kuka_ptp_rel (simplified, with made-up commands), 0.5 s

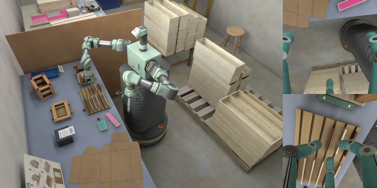R joints 93 49 -93 113 -124 108 54, 460 -238 117, 2 -2 -100, -91 41 -2, 38, tips 0 -27 146, 23 14 147, -23 14 147. L joints 128 65 -99 111 -117 138 -79, 382 354 319, 0 0 -100, 24 -97 0, 142, tips 0 82 147, 71 -41 147, -71 -41 147. Torso joints 306. Base. Camera 911 1228 1444, -40 -57 -72, -82 58 0

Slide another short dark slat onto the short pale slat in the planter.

R: PTP_REL {A1 -4.47, A2 -1.62, A3 -1.83, A4 -1.42, A5 -1.31, A6 -5.52, A7 -6.93}
R: GRIP(37.7)
